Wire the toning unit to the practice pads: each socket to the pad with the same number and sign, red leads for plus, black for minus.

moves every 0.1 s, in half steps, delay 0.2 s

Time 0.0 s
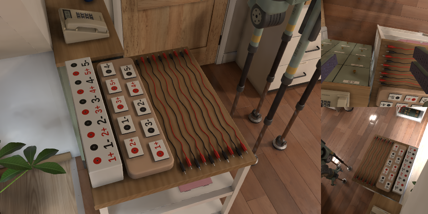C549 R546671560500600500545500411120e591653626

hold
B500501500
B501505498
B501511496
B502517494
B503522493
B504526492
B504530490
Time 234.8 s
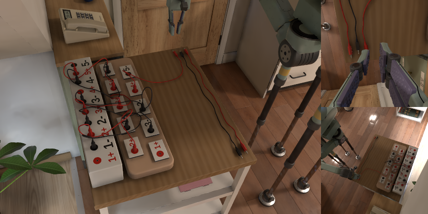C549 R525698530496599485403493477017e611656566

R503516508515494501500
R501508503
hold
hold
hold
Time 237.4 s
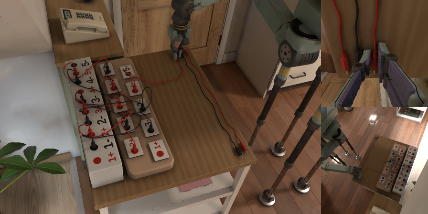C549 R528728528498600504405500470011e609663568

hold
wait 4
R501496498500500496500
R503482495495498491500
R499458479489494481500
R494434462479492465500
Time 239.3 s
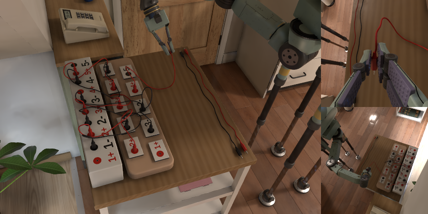C549 R516698496543572446410530469010e577666549

R452476443458542509500
R450478447462544510500
R448480450464544514500e533546536
R443482452464546518500e534548535
R440484455468548520500
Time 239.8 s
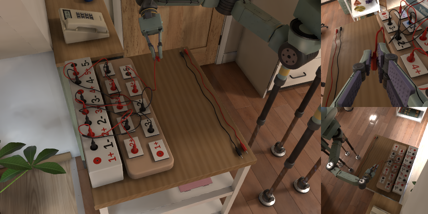C549 R504691480516546412402521493010e581678555

R435488455472550522500
R432490456478550523500
R425492457481552524500
R420494459485554522500
R415498459489556519500
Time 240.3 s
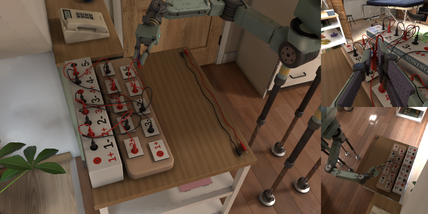C549 R487687467472520406405506530010e587690561

R415504461494558513500
R410510461497560510500
R410516465498560504500e442356423
R408522469498560499500e434356390
R411526477500558496500e434384375
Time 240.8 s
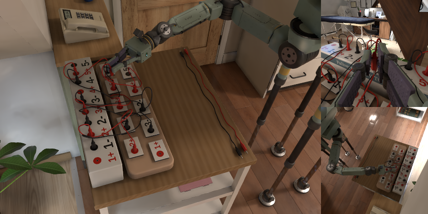C549 R465688457429506430430498571010e580681555

R420524481500550496500e440440386
R439524488502534496500e454488420
R456520490502518496500e468510451
R475512492e483512476
R491506496e492506489
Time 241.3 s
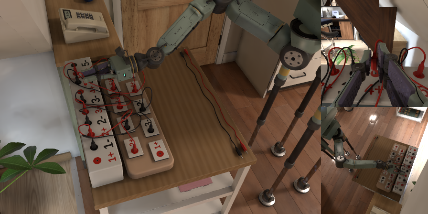C549 R444694450406507466466500594010e564661529

Re499498497
hold
R500500500
R500502500501500503500
R498506499503500504500
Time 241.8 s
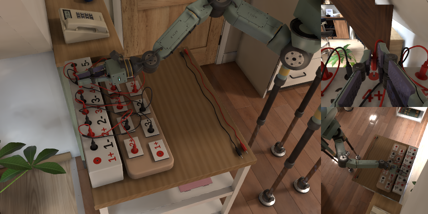C549 R441695449405508469469500595010e562662526

R499510497505500504500
R499510497
R498508499
R496506500
R496506498
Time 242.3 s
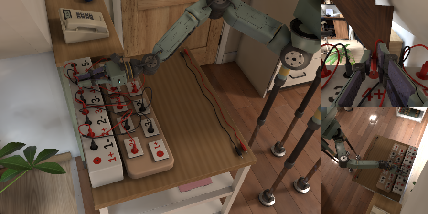C549 R440697449405506469469497595010e562664526

R498506499
R500508500
R500512500
R500514500
R499518502
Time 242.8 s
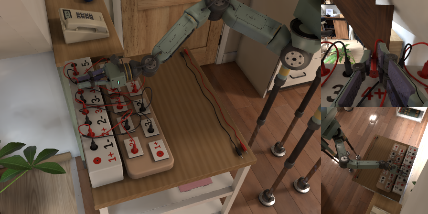C549 R440698449405506469469497595010e561666526

R499520502502500496500
R497522501
R497524501503500495500
R497528501
R497530501502500492500
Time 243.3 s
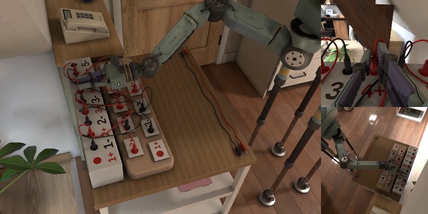C549 R440700449405506469469497595010e560667526

R497534501
R497538501503500490500
R497544501
R496540500
R496544500
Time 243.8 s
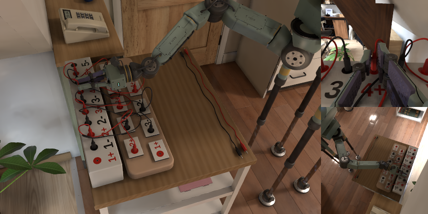C549 R440701449405507469469497595011e560668525

R496550500
R496554500
R497552501
R497550501
R497554501
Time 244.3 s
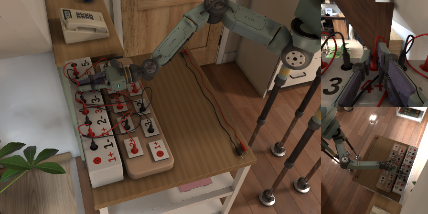C549 R440703449405506469469497595011e560670525

R494508499501500498500
hold
hold
R496508500
hold
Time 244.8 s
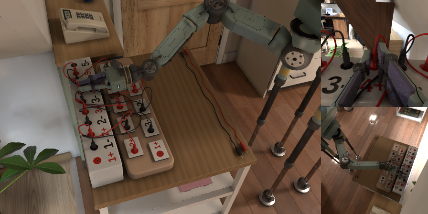C549 R440703449405506469469496595010e560669526

hold
R498502499
hold
hold
hold
R500500500500500500500
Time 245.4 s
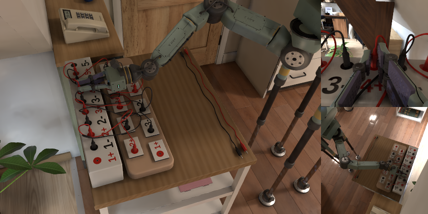C549 R440703449405507469469496595010e560669526

hold
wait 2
R500500500500500500510
R498504499500500500507
R496508500497500501500
hold
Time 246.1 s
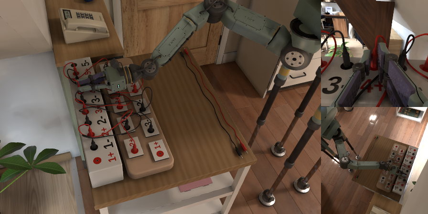C549 R440703449405507469469496595013e560668526

hold
R497508501
R501508503
R518502509
R542494514499504497500
R574476507493518492500e525452521
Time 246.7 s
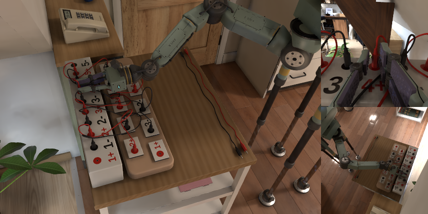C549 R440703448405506469469496595017e560669526

R600456495485534486500e520462514
R617456479479544479500e507484503
R622464473479546474500e493494483
R623472462479542470500e484488463
R622478459479536465500e477502456
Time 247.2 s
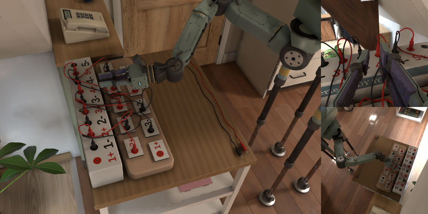C549 R463695448402515491493510599018e564662530

R623482458478532458500e475510455
R619488458477526456500e477504451
R616492454476522453500e484486450
R614496453475518450500e488482452
R612498452476514448500e486494455
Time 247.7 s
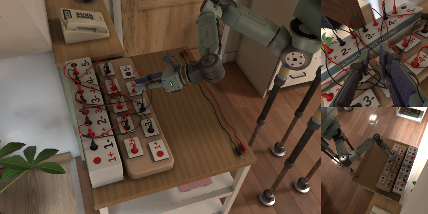C549 R494690437413547511526526593018e560662521

R609502451476512448500e487498458
R609506449476512448500e493486459
R612508448476514448500e496482462
R617510443475518450500e500478464
R617512441477522451500e494492457
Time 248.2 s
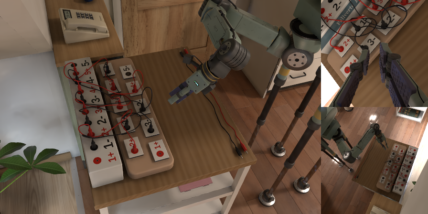C549 R523690424444582506549528582018e557659510

R617516441480528455500e488508452
R621520439481532457500e484518446
R621524439483538461500e487518445
R619528442489542463500e490516444
R610532447492544467500e492514447
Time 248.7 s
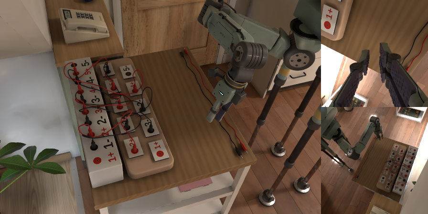C549 R553695409479598497576518563018e555659499

R591536455493540474500e493516459
R566534470494530479500e494516475
R537530484497520488500
R514518494
R506508496497504496500
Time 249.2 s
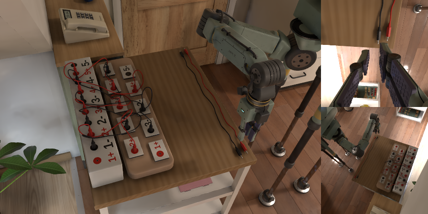C549 R576703398500600494594502534018e553662487

hold
hold
R497512507
R495526515
R490544524
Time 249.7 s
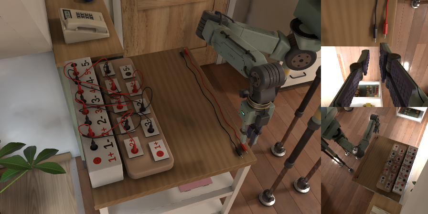C549 R577705397502600492595500531018e553664487

R491554527502500501500
R493562523e495528529
R494564517e497526521
R497560510
R498554504
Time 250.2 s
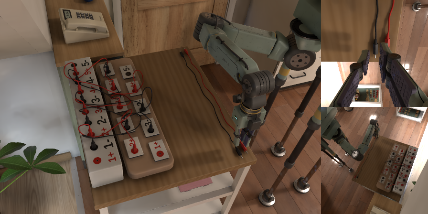C549 R575718403502600493595500531018e551670493

R500538500
R500520500
R500508500
R500504500
hold
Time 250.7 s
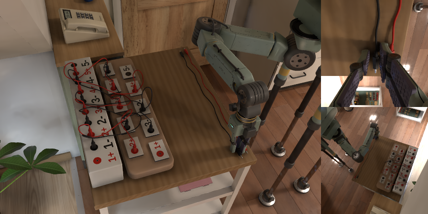C549 R575728404502600493595500531017e550676495

hold
R500504500500500500482
hold
hold
hold
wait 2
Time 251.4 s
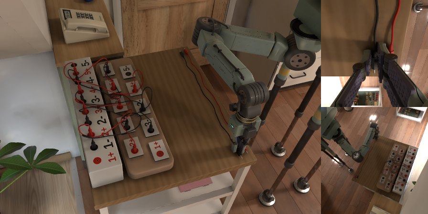C549 R575728404502600494595500531010e550676495

hold
hold
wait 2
R496496503502498501500
R494482508504492502500
R482460523506478505500
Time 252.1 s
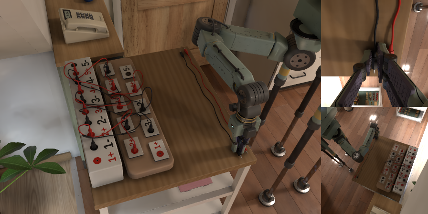C549 R575728404502600494595500531009e550676495

R466438543510462512500e510460520
R446430561516452517500e515448534
R433438570518452522500e526428548
R422448578520456528500e532426558
R412452584522458533500e533442565
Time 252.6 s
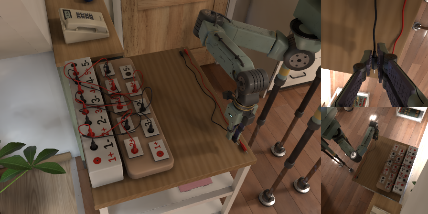C549 R568717412495600501585504553009e552669499

R407460586522464537500e531462564
R402466588522472542500e535468566
R402470588522480546500e539468566
R404472587522486551500e536482564
R405474590523490553500e536490564
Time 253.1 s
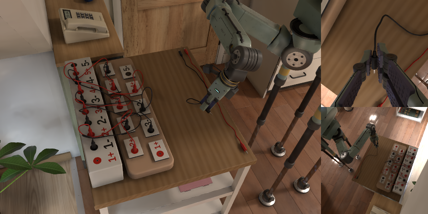C549 R545705434463592512559512580009e561655517

R405476590523490553500e542490565
R406476588521486553500e548496570
R405476590522482551500e551516583
R407482590519476547500e553552597
R409488587518468545500e569560605
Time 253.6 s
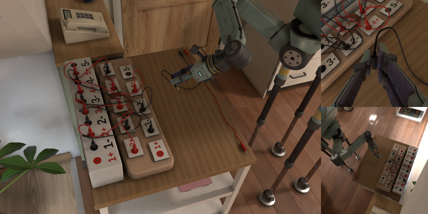C549 R520698458425563522541518589009e571652534

R411494581517462539500e588550603
R416498572516456535500e597548594
R422510560514452531500e593560583
R427524549511450528500
R435540537510452525500
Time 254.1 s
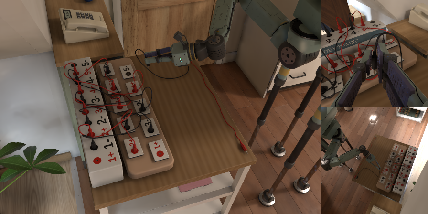C549 R496695480404528505508511599009e591664559

R452552521508458520500
R470556507505470513500
R485550499
R495534497499494502500
R499514497
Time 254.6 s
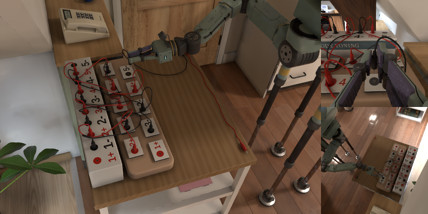C549 R481704489405510471470499595009e603685570

hold
hold
hold
R500504500
R500508500
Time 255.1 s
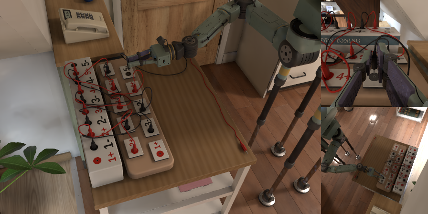C549 R481708488406509468468499595009e603691570

R500512500
R499512497502500501500
R499512497
R498508499
R496506500
